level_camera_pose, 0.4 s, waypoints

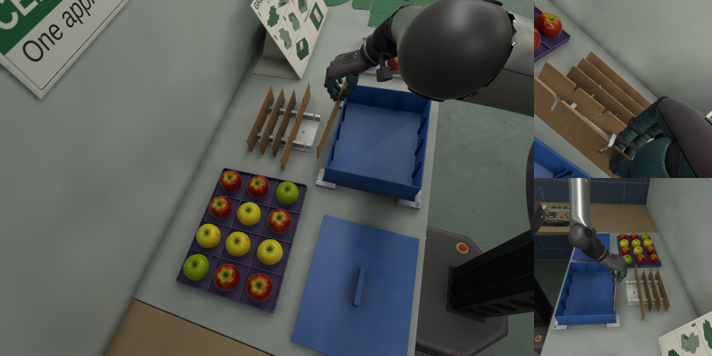R 119 603 579, -2 100 3, -96 -3 27, 0, tips 15 39 124, 21 54 125, 4 52 125, -12 50 122, -28 50 109. Base. Camera 770, -11 87 49, 99 13 0
R530651395498600503404497527000t500500500i500500500m500500500r500500500l500500500 B500500500

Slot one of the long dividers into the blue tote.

R550654388497600503403496522000t501508498i501496499m500498499r500499500l501500499
